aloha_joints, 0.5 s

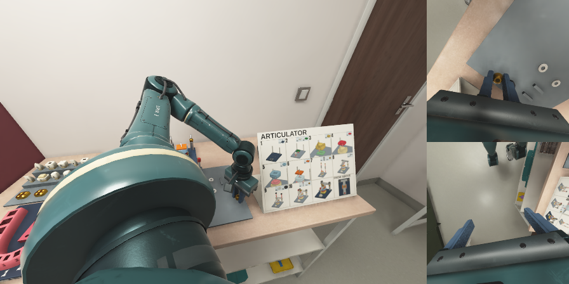R joints 137 36 -105 99 -51 98 -119, 390 -148 372, 0 0 -100, 0 100 0, 110. L joints -46 112 20 127 86 -59 61, 330 330 44, 0 0 -100, -19 98 0, 20. Torso joints 422. Base. Head 60 32. Camera 75 77 512, 42 73 -53, 86 -50 0
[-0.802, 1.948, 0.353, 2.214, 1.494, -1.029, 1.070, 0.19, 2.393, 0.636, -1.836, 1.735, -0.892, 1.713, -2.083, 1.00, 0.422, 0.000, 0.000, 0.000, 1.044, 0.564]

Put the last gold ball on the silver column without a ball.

[-0.473, 1.360, 0.461, 2.183, 1.406, -1.661, 0.701, 0.11, 2.395, 0.636, -1.835, 1.734, -0.891, 1.716, -2.083, 1.00, 0.421, 0.000, 0.000, 0.000, 1.042, 0.564]
